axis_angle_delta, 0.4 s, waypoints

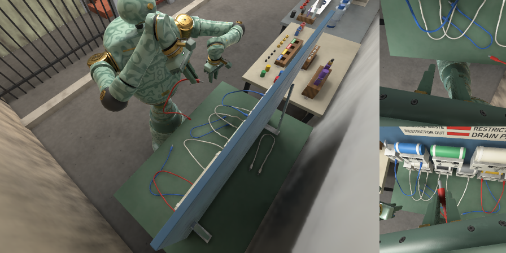R 456 1 1371, 42 29 -86, 56 -83 0, 13. L 308 244 1106, 1 0 -100, 10 -99 0, 30. Base. Camera 863 -290 1859, -44 27 -86, 60 80 -6

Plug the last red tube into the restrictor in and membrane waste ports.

right position: 0.0 0.1 0.0; gripper: 0.0
left position: 0.0 0.0 0.0; rotation: 0.75 0.66 0.04 0.2
base: 5.3 -9.7 5.5
